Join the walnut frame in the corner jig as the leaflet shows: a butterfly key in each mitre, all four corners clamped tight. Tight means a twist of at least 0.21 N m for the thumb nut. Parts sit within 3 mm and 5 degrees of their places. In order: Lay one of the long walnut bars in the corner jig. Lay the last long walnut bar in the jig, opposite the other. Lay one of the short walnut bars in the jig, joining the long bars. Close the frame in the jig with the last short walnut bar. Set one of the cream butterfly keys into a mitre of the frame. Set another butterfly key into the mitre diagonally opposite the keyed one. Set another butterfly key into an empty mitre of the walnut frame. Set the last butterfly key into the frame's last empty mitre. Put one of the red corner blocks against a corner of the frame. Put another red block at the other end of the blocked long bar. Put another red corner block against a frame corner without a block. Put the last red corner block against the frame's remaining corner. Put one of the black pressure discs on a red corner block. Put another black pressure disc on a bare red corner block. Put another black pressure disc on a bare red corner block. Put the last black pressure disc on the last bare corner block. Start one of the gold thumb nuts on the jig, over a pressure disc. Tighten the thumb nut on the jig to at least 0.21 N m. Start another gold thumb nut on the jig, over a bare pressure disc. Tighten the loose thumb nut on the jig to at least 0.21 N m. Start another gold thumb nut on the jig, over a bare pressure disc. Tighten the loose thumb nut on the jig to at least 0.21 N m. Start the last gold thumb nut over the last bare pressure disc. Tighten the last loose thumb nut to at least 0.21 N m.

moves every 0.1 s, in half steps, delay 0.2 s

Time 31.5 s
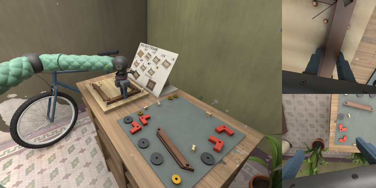C533 R581514312500600500423500564110e577515199 L471624432500600500557500418031e344565435

L496498501500500500514
L496498501500500500509
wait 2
L498486499
L498466499
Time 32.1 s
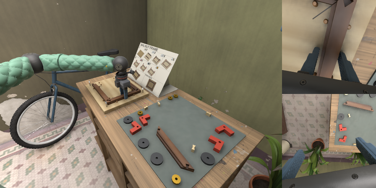C533 R581514312500600500423500564110e577515199 L471624432500600500557500418040e344565435

L504450491
L514444475500502500500
L533452447500518500506
L554468417500544500500e572488505
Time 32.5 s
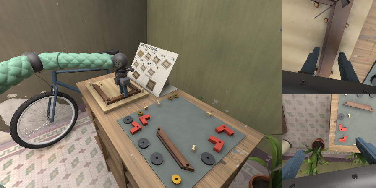C533 R581514312500600500423500564110e577515198 L471617431500600500557500418040e345562435

L568482394500564500500
L573490389500576500500
L574496384500582500500
L572498385500582500500
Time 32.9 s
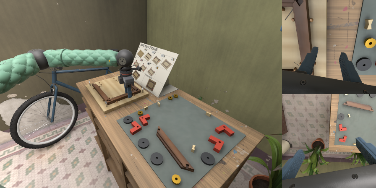C533 R581514312500600500423500564110e577515199 L483611413500600500525500403046e362560435

L574498384500582500500e613500488
L573498387499582498500
L573496389499580498500
L574496384498582501500
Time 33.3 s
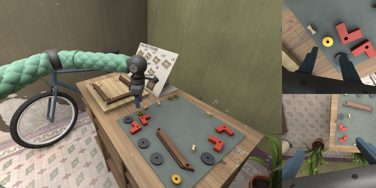C533 R581514312500600500423500564110e577515199 L499612389500600501466500406046e384559433

L573496387500578500500
L566498395499570498500
L556498410499552498500
L537498440499526498500
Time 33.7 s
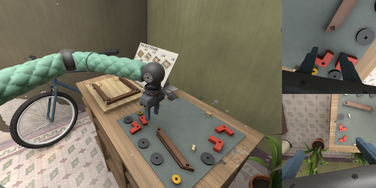C533 R581514312500600500423500564110e577514199 L515612365500600501420500441046e408560425

L520496466
L506496484498502501500
hold
hold
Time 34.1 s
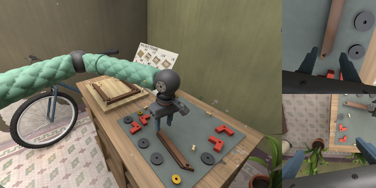C533 R581514312500600500423500564110e577514199 L523612353500600500410500456046e417560422

hold
L505506486
L512518470
L524534450
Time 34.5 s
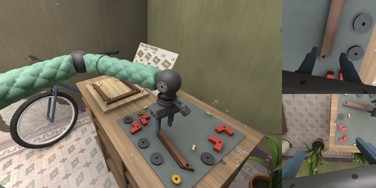C533 R581514312500600500423500564110e577514199 L523612353500600500410500456046e418561421

L527546441
L519554455
L508554477501500498500
L500542492
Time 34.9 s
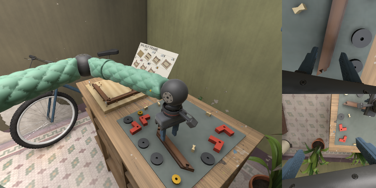C533 R581514312500600500423500564110e577514199 L528620342499600500410499456046e426566416

L498526499
L496512499
L498502499
hold
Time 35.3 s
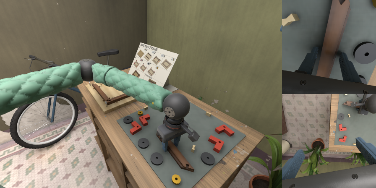C533 R581514312500600500423500564110e577514199 L529629341500600500410500456046e427570415

L498496501500500500460
L498498501500500500460
L498498501500500500460
L498498499500500500466
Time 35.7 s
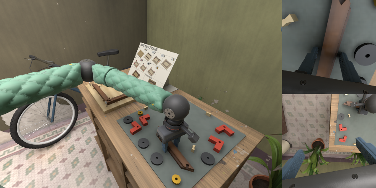C533 R581514312500600500423500564110e577514199 L529629341500600500410500456045e427570415

hold
hold
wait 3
L496478501
L493458506e501478502
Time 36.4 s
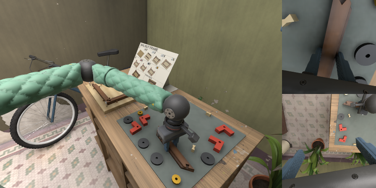C533 R581514312500600500423500564110e577514199 L529629341500600500410500456031e427570415

L486440516
L475436530500498500500
L462440550500492500500
L451450570500484500500
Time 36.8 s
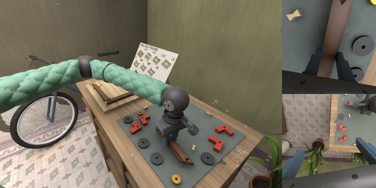C533 R581514312500600500423500564110e577514199 L526619344500600500410500456031e424563418

L438462592500472500500
L429476603498462501500
L423486612500456500500
L421492613500454500500
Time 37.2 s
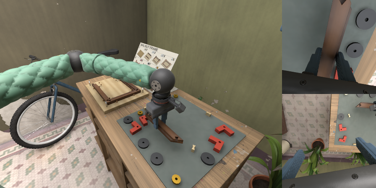C533 R581514312500600500423500564110e577514199 L514611363500600500421500439031e405560427

L421494613501454502500
L420496615501452502500e394500523
L421498613500454500500e399496517
Re503502512 L418496618500452500500
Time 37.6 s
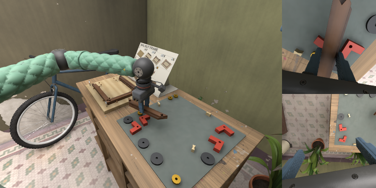C533 R581514312500600500423500564110e577514199 L499610387500600500445500416031e381560433

L418496618500452500500e403504508
Re503492510 L420492617502452499500
L420502615501452502500e417514500
L420492617500452500500e420506495
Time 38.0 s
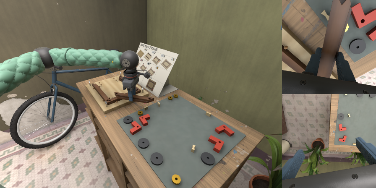C533 R581514312500600500423500564110e576515199 L482611412500600500478500402031e357559436

L421500613500454500500
L422494615502454499500
L418502616502454501500
L422496615502454499500
